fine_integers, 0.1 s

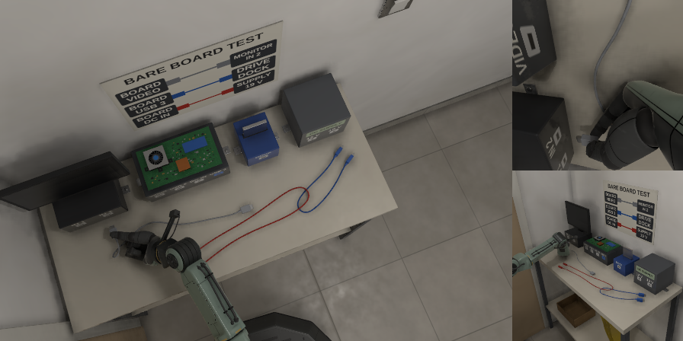R 629 303 45, 50 86 -9, -9 -5 -99, 0, tips 19 44 149, 22 68 151, 8 54 76, -14 52 68. Camera 354 -27 1418, 25 -7 -97, -28 -96 0
62944,30336,4498,-16035,4768,-3547,0,1885,4408,14856,2161,6845,15059,818,5439,7619,-1354,5155,6771

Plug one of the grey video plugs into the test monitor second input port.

63565,30379,4427,-15784,4803,-3320,0,2007,5157,14639,2270,6089,14835,817,5441,7638,-1354,5154,6854
